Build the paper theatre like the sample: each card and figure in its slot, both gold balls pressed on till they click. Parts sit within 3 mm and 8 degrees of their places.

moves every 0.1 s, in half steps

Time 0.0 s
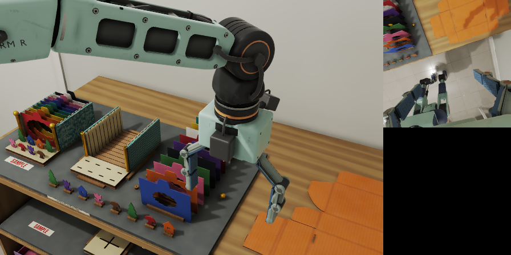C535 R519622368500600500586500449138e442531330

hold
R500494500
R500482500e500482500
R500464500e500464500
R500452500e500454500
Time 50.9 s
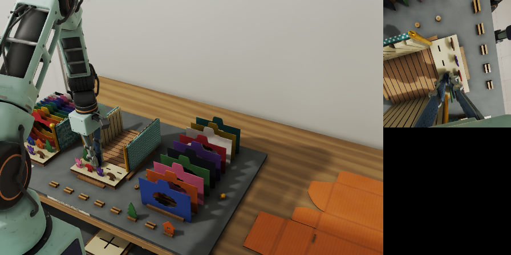C535 R427693486501600499454500411013e435550437

R501460497500500500507e512474477
R507438492e515460465
R515426484
R522428475
R532440464
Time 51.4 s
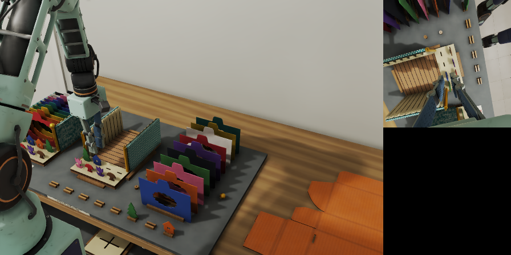C535 R431676482501600500454500411020e438539427

R544458452
R553470443
R562480433
R569484425
R570486422e534472443
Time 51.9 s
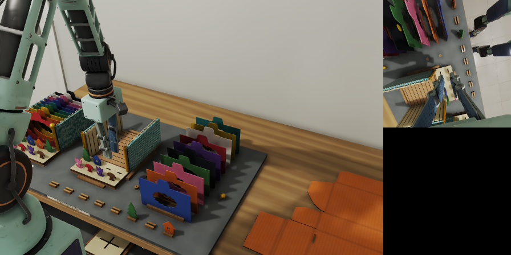C535 R447669465501600500454500411020e444529413

R570484422
R569486425
R570486422498500501500
R570490422
R572494421
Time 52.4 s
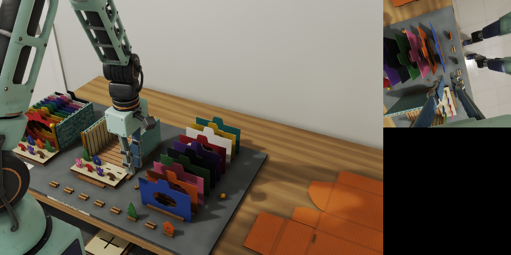C535 R466665443500600500454500411020e451523397

R569500425
R566506427
R560514433
R554524440e535510480
R546534451e542516490
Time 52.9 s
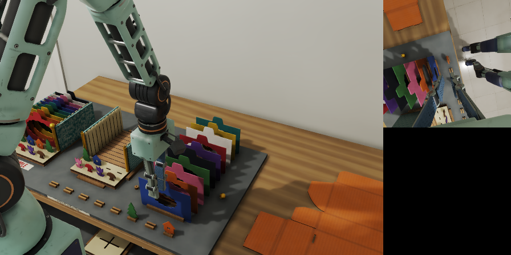C535 R482669425500600500454500411020e458522388

R536542462
R524552471
R518558481
R511552491
R505540496
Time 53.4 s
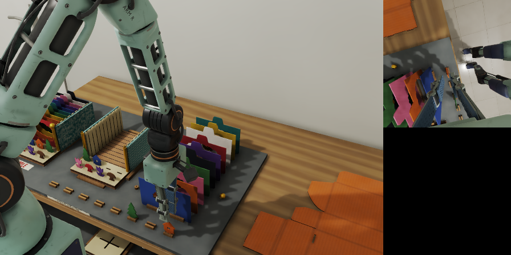C535 R487682420499600500454499411020e469530392

R500522500
R500506500
hold
hold
hold
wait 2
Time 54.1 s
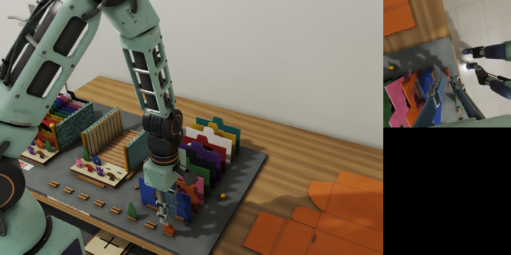C535 R487684420500600500454500411020e470532395

R499522498
R499544498499500498500
R497548499
R498536501500500500480
R499520498
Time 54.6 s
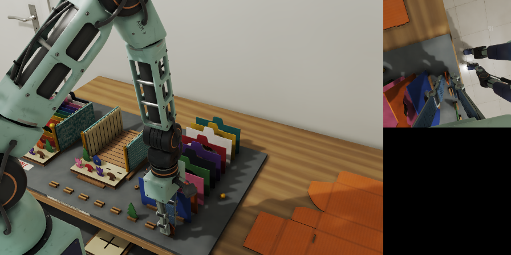C535 R487694419500600499454499411015e473538402

R500508500
hold
hold
hold
R500482500
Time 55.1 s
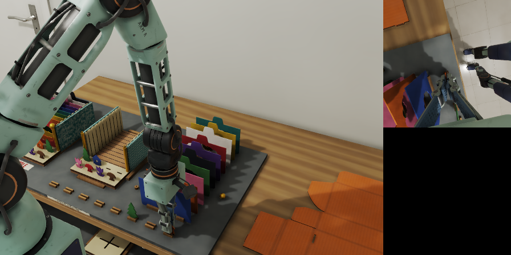C535 R487694419500600499454500411002e474539403

R499458503
R495434504
R491420509
R486418517e455450448
R478426525e455460459
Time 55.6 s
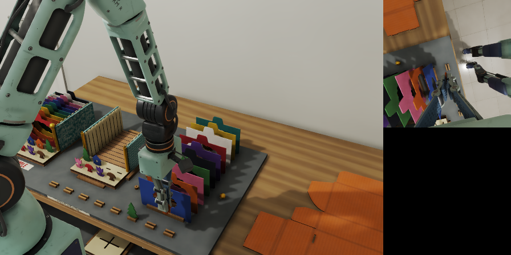C535 R485677422501600500454500411002e464527392

R472436535e454468475
R464446542e457476488
R458458552e463484501
R451466562e468490512
R445476569e475498522
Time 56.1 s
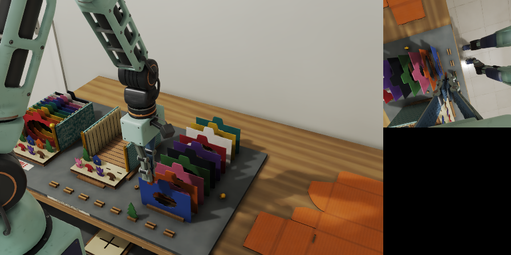C535 R473662436501600499454499411002e453520389

R440484575e481504531
R435494580e485510540
R430502584e487514550
R429506585e487520554
R431508586e486522557
